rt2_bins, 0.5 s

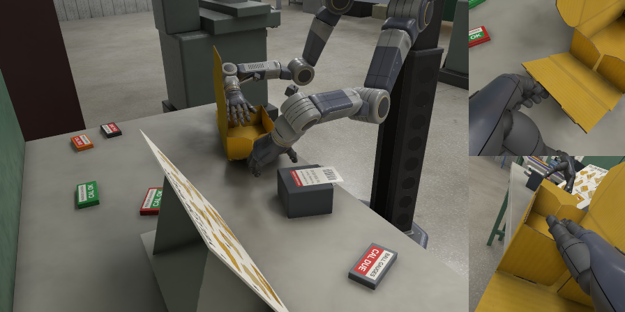R 494 -65 807, -9 39 -92, 21 91 36, 29, tips 55 104 74, 27 143 97, 4 153 102, -18 145 98, -40 122 85. L 523 336 870, -41 -37 -83, -86 47 22, 82, tips 15 2 124, 21 -95 125, 4 -95 125, -13 -96 122, -27 -95 107. Base. Camera 837 1224 1380, -20 -87 -46, -97 25 -6

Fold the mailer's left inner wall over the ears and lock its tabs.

0 128 128 128 128 128 128 175 128 128 128 128 128 128 128 128 128 128 128 128 128 127 129 130 118 137 130 80 76 73 127 127 128 128 131 128 128 131 128 128 129 128 128 130 129 128 128 128
